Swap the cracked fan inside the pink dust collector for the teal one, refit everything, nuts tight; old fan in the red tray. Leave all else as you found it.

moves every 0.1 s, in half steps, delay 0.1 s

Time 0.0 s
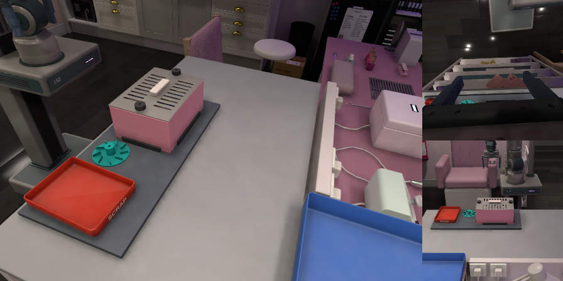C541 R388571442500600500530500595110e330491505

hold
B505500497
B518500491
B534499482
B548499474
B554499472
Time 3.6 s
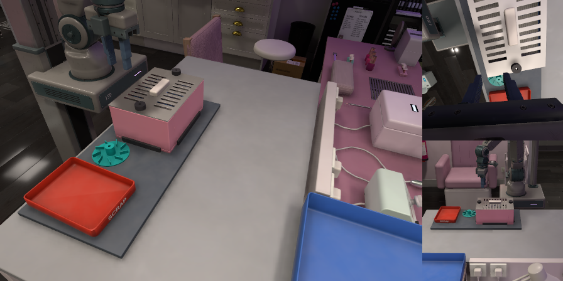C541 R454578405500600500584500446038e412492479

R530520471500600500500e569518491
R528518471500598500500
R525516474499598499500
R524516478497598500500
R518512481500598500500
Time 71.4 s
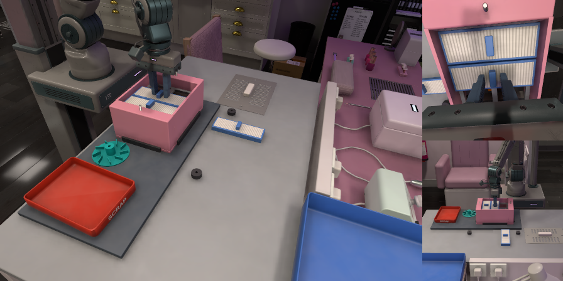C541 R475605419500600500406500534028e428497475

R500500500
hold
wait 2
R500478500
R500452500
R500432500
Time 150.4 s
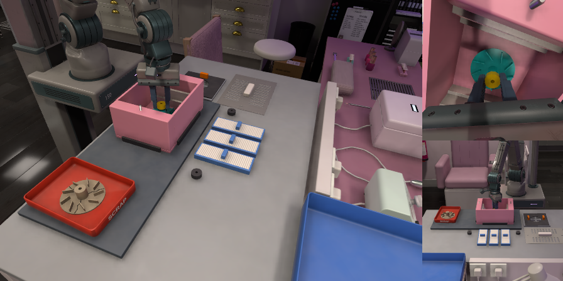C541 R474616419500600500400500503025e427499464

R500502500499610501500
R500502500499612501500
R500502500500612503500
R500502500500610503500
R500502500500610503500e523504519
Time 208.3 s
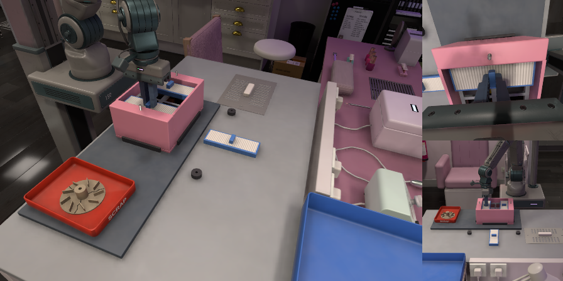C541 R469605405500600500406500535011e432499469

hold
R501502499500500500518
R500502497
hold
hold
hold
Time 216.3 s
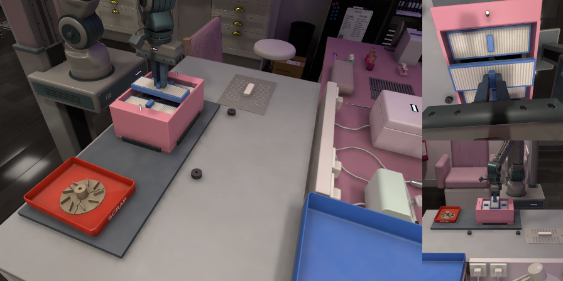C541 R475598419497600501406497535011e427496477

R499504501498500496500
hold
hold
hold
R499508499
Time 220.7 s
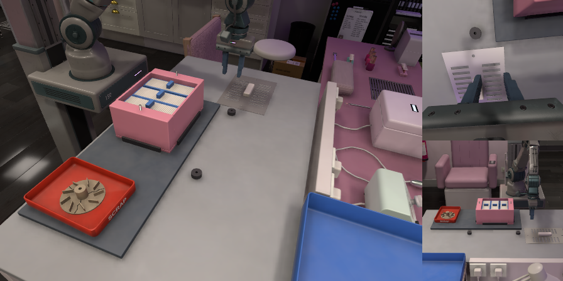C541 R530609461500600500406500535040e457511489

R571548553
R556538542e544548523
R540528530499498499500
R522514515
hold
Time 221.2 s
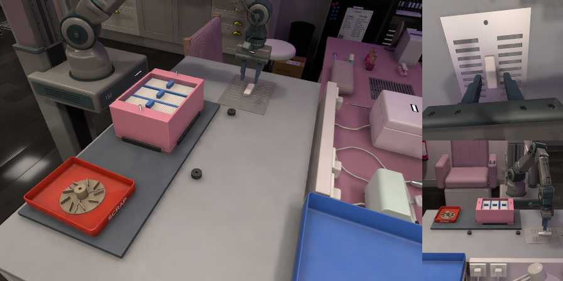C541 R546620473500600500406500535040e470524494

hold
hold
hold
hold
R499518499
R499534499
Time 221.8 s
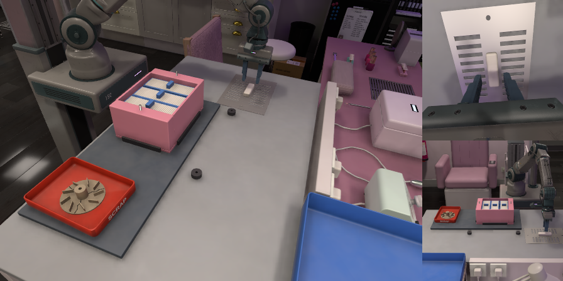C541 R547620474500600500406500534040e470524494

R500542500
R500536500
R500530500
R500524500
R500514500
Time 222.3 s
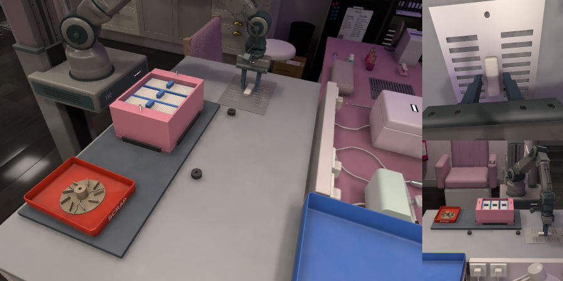C541 R547629474500600500406500534040e473528494

hold
hold
R497500500501500501460
hold
R500500500
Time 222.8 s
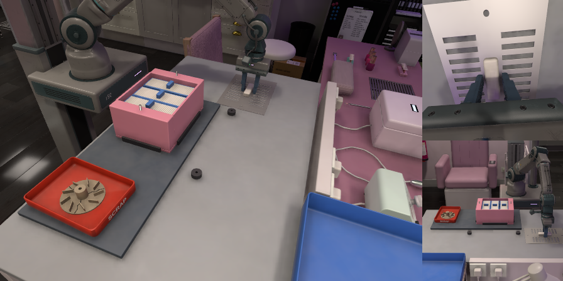C541 R547631474500600500406500534023e473529494

hold
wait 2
R499474499
R496448496
R486418486
R471402478
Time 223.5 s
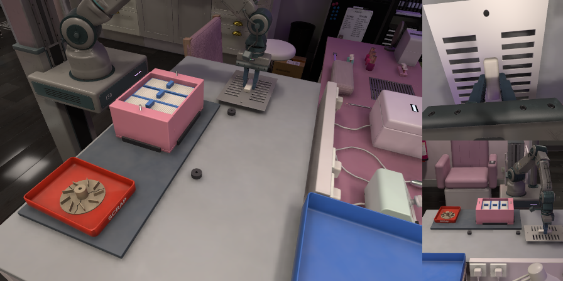C541 R546625473500600500406500534024e472526494

R463392473e446442496
R460394470
R460400470
R457410467
R448434462
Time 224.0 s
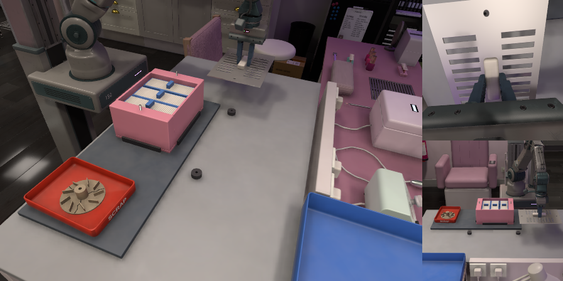C541 R537599466500600500406500534024e459513491

R437462453
R424482444
R414490434
R409492430
R408492431500502500500
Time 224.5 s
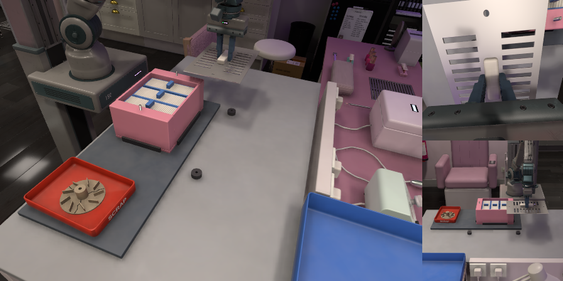C541 R518591452500600500406500534024e444503487

R409492433e446476487
R409492433e450480488
R409492433
R408492432
R408492432
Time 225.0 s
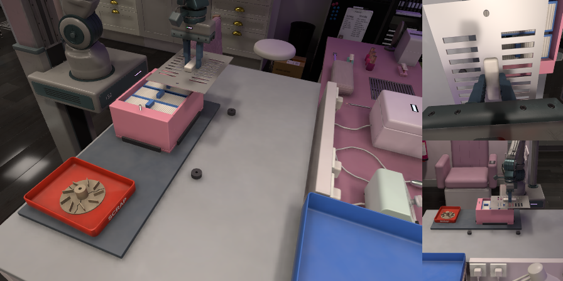C541 R494590434500600500406500535024e430497482

R412492433
R426500444
R445508459
R468524478
R486534492
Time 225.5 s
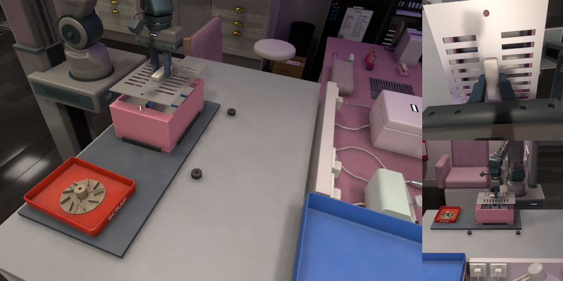C541 R475590420500600500406500535024e422494478

R497524497
R500508500
hold
hold
R500500500
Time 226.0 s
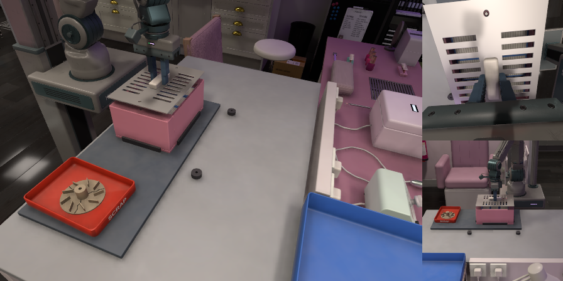C541 R474595419500600500406500535024e423495477

R500506500
R500512500
R500514500
hold
hold
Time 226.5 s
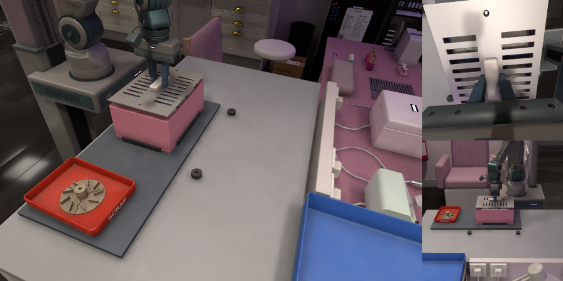C541 R474598419500600500406500535024e424495477

R500498500
hold
R500500500
R500504500
R500510500
R500512500
R499512501
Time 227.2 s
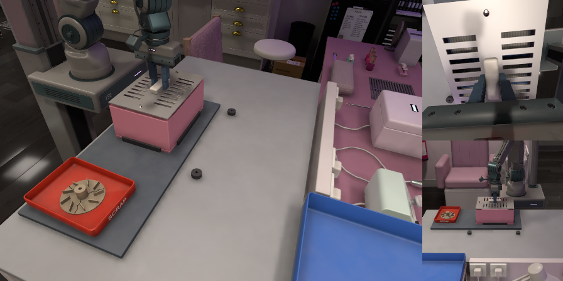C541 R475599419500600500406500535024e425496477

hold
R500500500
hold
hold
R500500500500500500517
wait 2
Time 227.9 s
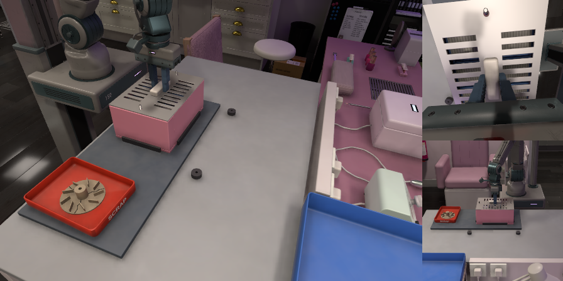C541 R475601419500600500406500535024e426496476

hold
hold
hold
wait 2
R500478500
R503456503500498500497
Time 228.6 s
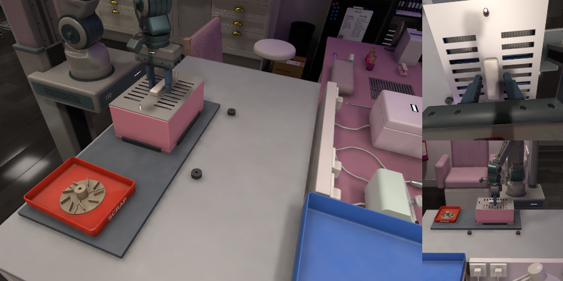C541 R475600419500600500406500535041e426496476

R516452507500490500500
R536466512500484500500
R564484520500480500500
R587496528500478500500
R603504534500478500500e564522506
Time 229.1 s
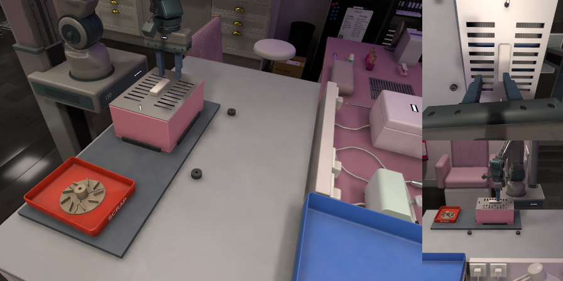C541 R484592422500600500403500524038e425496478

R606506534500478500500
R606504537500478500500
R600506534501478499500
R587518528501478499500
R570536522500478500500
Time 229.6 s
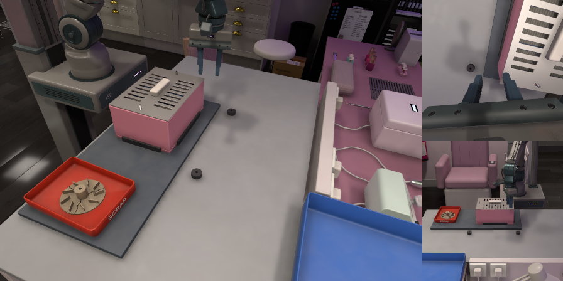C541 R511593431500600500400500504038e442502478

R557562518499480499500
R551584516500480497500
R547596514501478499500e559544493
R544592514500478500500
R533574512499478499500
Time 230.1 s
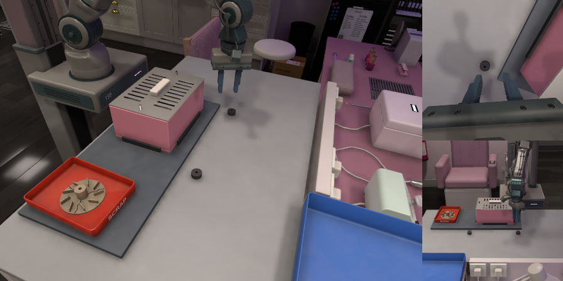C541 R525612436500600500401500484038e457512476

R520552508500480497500
R509526503501488499500
hold
R500500500
hold
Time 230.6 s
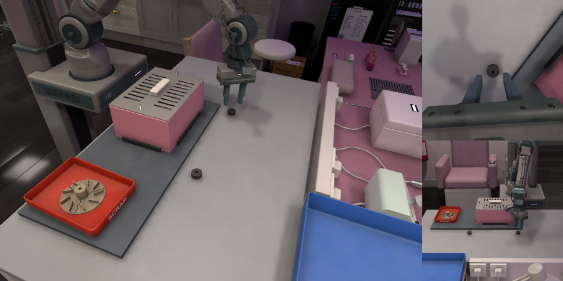C541 R529622438500600500404500473038e463518475

hold
hold
R500516500
R500532500
R500542500
R500538500
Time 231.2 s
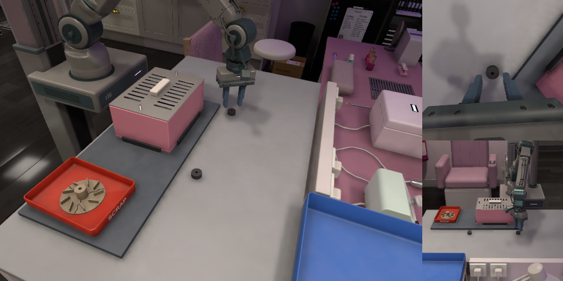C541 R529626437500600500404500473038e465520474

R500530500
R500522500
R500512500
R500504500499498499500
hold
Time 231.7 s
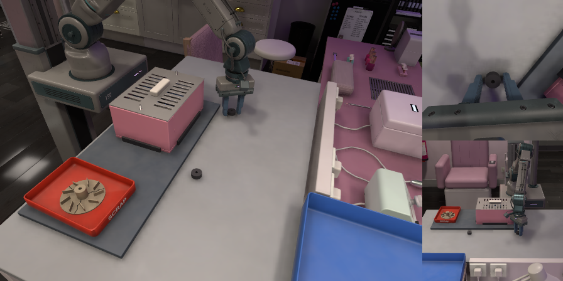C541 R529632437500600500404500473038e467522473

R499500501500500500463
hold
hold
hold
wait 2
R500478500500498500500
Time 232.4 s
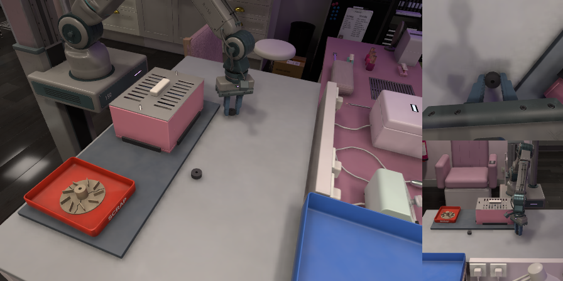C541 R529632438500600500404500473027e467522473

R499454499500496500500
R492424500500488500500e469466512
R482410502500482500500e458458515
R469402506500478500500
R456404505500478500500
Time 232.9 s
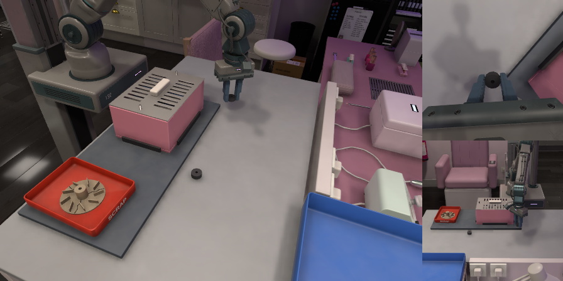C541 R527616438501600500407500464027e461516475

R448408506500478500500
R444412507501478501500
R435420510500478503500
R427430510499478501500
R415444513500476500500
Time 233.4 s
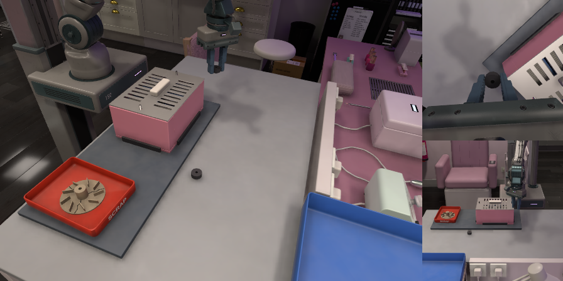C541 R512593440500600500416500446027e442502478

R408454512501476501500
R406460512501478501500
R411466512500478500500
R430480510500478500500
R452496507500478503500
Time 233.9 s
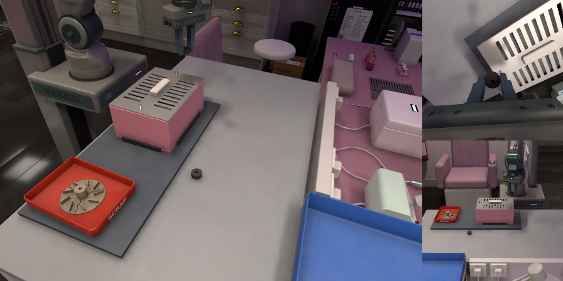C541 R489582443501600500429501429027e418493482

R475518503500482503500
R489530500500486500500
R496524499500492500500
hold
hold
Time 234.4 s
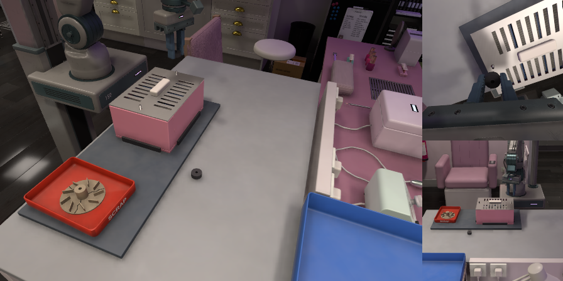C541 R484586443500600500439500421027e413492483

hold
R501516499
R500534497
R500542497
R499538499
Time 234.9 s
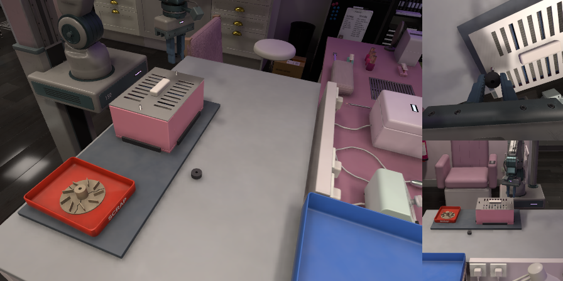C541 R484591443500600500439500421027e415492482

R500530500
R500522500
R500518500
R499518501
hold
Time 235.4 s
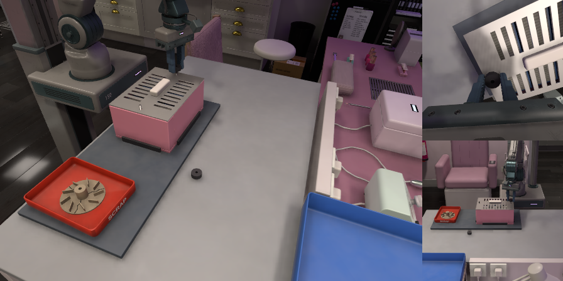C541 R483598443500600500438500421027e418493481

hold
hold
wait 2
R500502500
R500504500
R500508500
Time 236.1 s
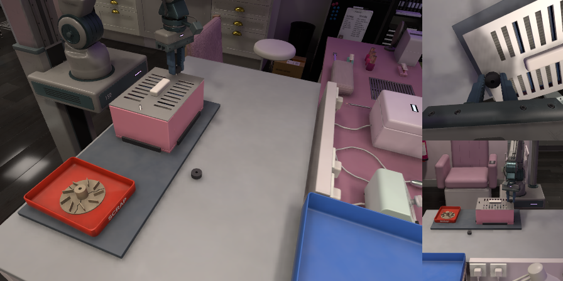C541 R483599443500600500438500421027e419493481

R500510500
R500508500
hold
hold
R500504500500544500500
R500504500500588500500
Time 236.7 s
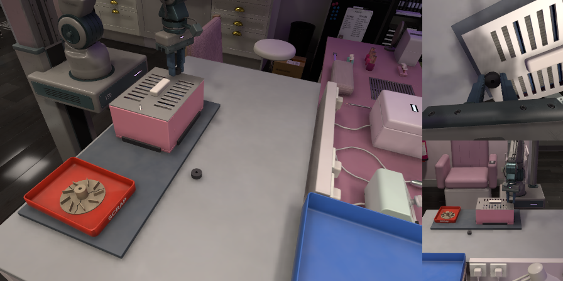C541 R483600443500600500438500421027e420494481

R500504500500608500500
R500504500500610500500
R500504500500612500500
R500504500500612500500
R500504500500612500500
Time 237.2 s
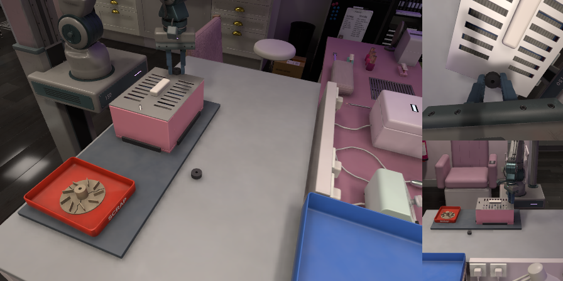C541 R484600443500600500400500497027e420494482

R500502500500612500500
R499502501500612500500
R499502501500612500500
R499502501500612500500
R499502501500612500500
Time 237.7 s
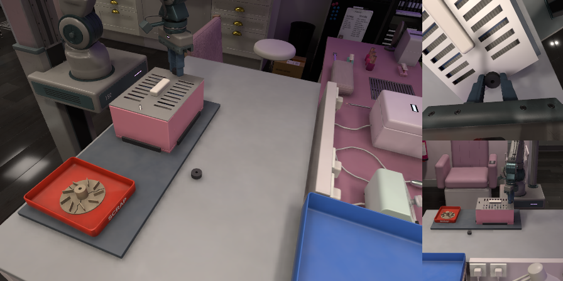C541 R484600443500600500443500582027e421494483

R499502501501610501500
R499502501501610501500
R499502501500612500500
R499502501500612500500
R499502501501610501500
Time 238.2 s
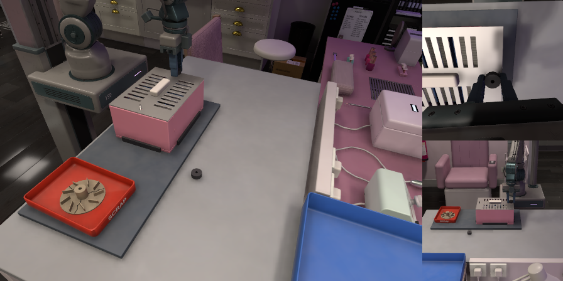C541 R484600443501600500538500593027e422494484

R499502501501610501500
R500502503500610500500
R500500503500610500500
R500500503500610500500
R500500503500610500500
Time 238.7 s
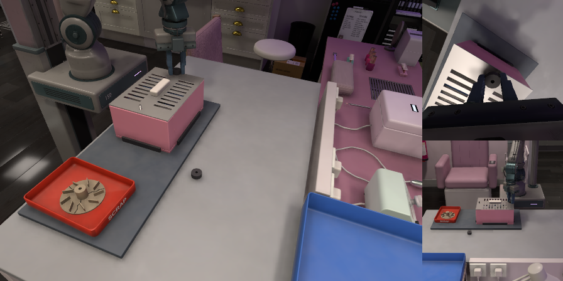C541 R484600443500600500598500519027e422494485

R500500503500610500500
R500500503500610500500e510502515
R501500501500610500500
R501500501500610500500
R501500501500610500500
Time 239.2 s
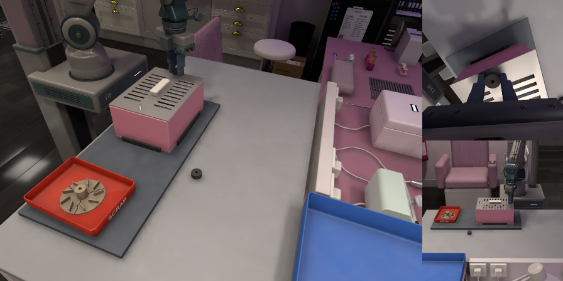C541 R483600443500600500570500429027e424494488

R501500501500610500500
R501500501500610500500
R501500501500604500500
R501500501500568500500
hold
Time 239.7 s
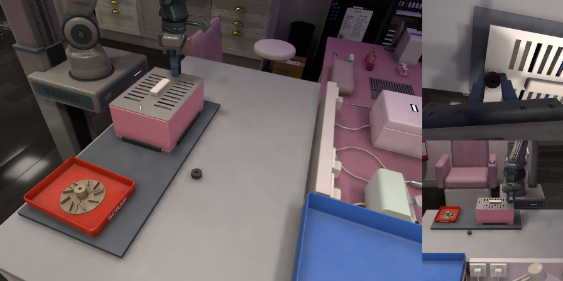C541 R483600443500600500481500402027e427495492

hold
hold
R500498500500500500510
hold
R500500500
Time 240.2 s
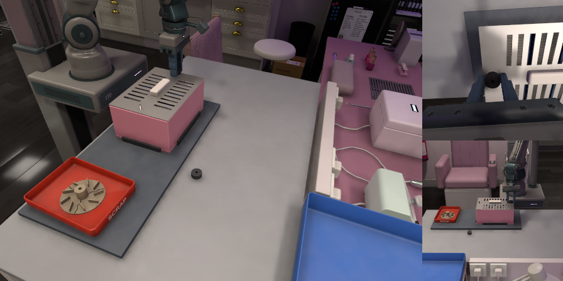C541 R484600443500600500469500405037e427495493

hold
R500500500500476500500
R499500499500434500500
R499500499500402500500
R500500500500390500500
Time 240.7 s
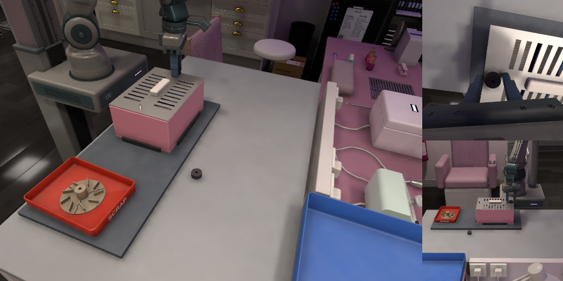C541 R483600443500600500498500400037e426495492

R500500500500390500500
R500500500500390500500
R500500500500390500500
R500500500501390501500
R500500500501390501500
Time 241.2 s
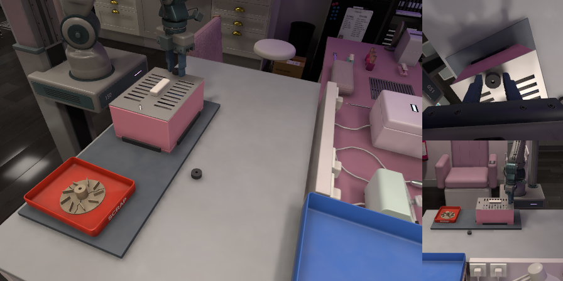C541 R483600443500600499583499444037e424494488

R500500500501390499500
R500498500501390499500
R500498500500390500500
R500500500500390500500
R500500500500390500500
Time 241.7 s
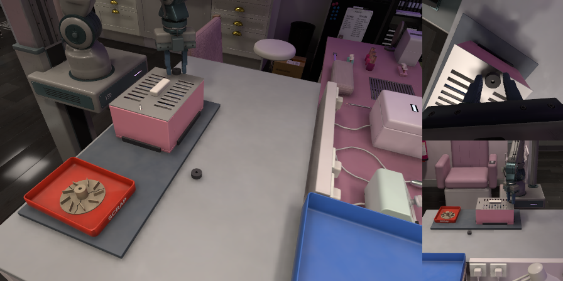C541 R484600443500600500592500539037e422494485

R500500500500390500500
R500500500500390500500
R500500500500390500500
R500500500500390500500
R500500500500390500500
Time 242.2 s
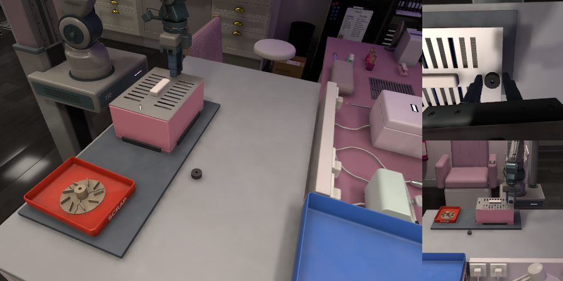C541 R483600443500600500519500598037e421494483

R500500500500390500500
R500500500500390500500
R500500500500390500500
R500500500500390500500e501500501
R500500500500390500500
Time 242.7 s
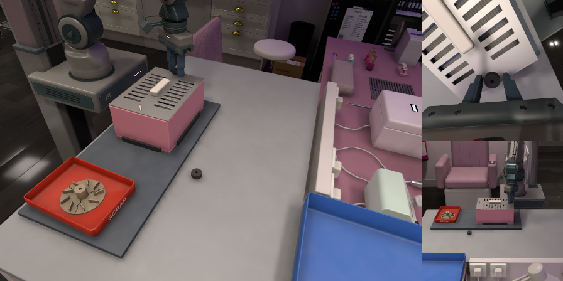C541 R483600443500600500422500562037e420493482

R500500500500390500500
R499500499500390500500
R500500500501390499500
R500500500500390500500
R500500500500390500500
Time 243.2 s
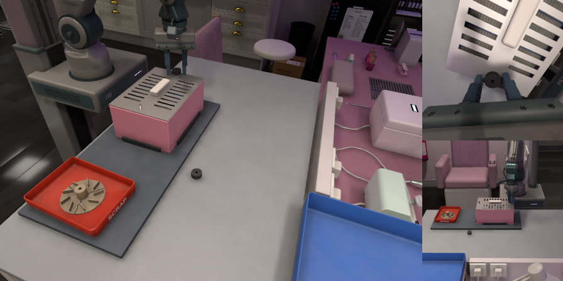C541 R484600443500600500402500478037e420493481

R500500500500390500500
R500500500500414500500
R500500500500456500500
hold
hold
